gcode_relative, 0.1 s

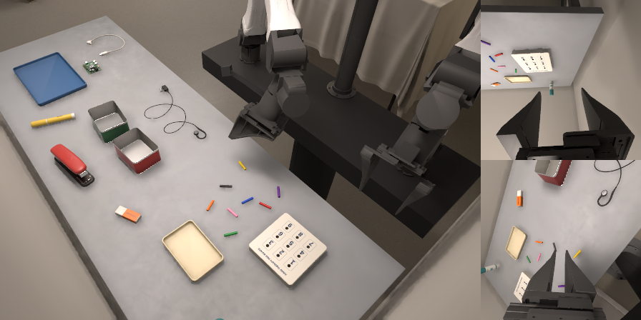R 362 -19 121, 50 -10 -86, -82 -37 -44, 17. L 291 338 181, 69 7 -72, -11 99 -1, 75. Camera 750 452 751, -42 -48 -77, -76 65 1

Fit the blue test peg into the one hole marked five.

T1 G91 G1 X4.3 Y14.0 Z-4.0 A-2.9 B0.4 C4.6 S17.3
